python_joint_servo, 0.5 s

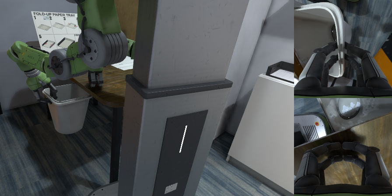R joints -39 -8 74 31 40 -119 81, 433 83 751, 0 -1 -100, 100 -4 0, 1, tips 18 -11 129, 18 6 129, -18 8 129, -18 -8 129. L joints 28 -22 71 41 58 -115 -64, 451 300 694, 9 -33 -94, -25 90 -34, 0, tips 18 4 145, 18 -9 146, -18 -7 146, -18 5 146. Torso joints 623. Base. Camera -501 335 1182, 76 -47 -44, -47 -88 12
right.servo_j([-0.675, -0.146, 1.293, 0.532, 0.696, -2.077, 1.419])
right.gripper.move(0.001)
right.move_thumb(0.018, -0.011, 0.129)
right.move_index(0.018, 0.006, 0.129)
right.move_middle(-0.018, 0.008, 0.129)
right.move_ring(-0.018, -0.008, 0.129)
left.servo_j([0.489, -0.384, 1.238, 0.708, 1.008, -2.005, -1.116])
left.gripper.move(0.000)
left.move_thumb(0.018, 0.004, 0.145)
left.move_index(0.018, -0.009, 0.146)
left.move_middle(-0.018, -0.007, 0.146)
left.move_ring(-0.018, 0.005, 0.146)
torso.move(0.623)
base.move(0.000, 0.000, 0.000)

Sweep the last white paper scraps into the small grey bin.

right.servo_j([-0.744, 0.029, 1.161, 0.444, 0.657, -1.998, 1.446])
right.gripper.move(0.000)
right.move_thumb(0.018, -0.008, 0.131)
right.move_index(0.018, 0.006, 0.130)
right.move_middle(-0.018, 0.009, 0.131)
right.move_ring(-0.018, -0.009, 0.131)
left.servo_j([0.492, -0.379, 1.236, 0.703, 1.015, -2.008, -1.118])
left.move_thumb(0.018, -0.024, 0.126)
left.move_index(0.018, 0.034, 0.109)
left.move_middle(-0.018, 0.038, 0.107)
left.move_ring(-0.018, -0.032, 0.122)
